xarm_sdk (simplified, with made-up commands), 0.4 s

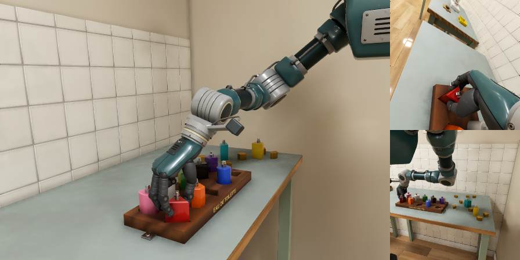R 393 295 56, 2 -2 -100, 48 88 -1, 24, tips 16 26 124, 25 66 126, 6 64 125, -10 43 56, -22 41 51. Base. Camera 84 750 316, 49 -85 -18, -87 -49 -3
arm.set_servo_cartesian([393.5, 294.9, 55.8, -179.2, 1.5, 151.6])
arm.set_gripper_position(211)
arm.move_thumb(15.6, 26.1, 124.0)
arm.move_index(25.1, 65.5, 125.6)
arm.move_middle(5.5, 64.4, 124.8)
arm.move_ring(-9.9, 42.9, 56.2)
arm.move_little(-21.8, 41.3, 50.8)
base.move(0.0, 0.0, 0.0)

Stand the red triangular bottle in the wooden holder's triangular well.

arm.set_servo_cartesian([393.4, 295.8, 66.7, -179.1, 1.3, 151.7])
arm.set_gripper_position(259)
arm.move_thumb(15.5, 23.1, 124.4)
arm.move_index(25.3, 68.1, 125.6)
arm.move_middle(5.7, 66.8, 124.9)
arm.move_ring(-10.0, 43.1, 56.1)
arm.move_little(-21.4, 41.3, 50.7)
base.move(0.1, 0.0, 0.0)
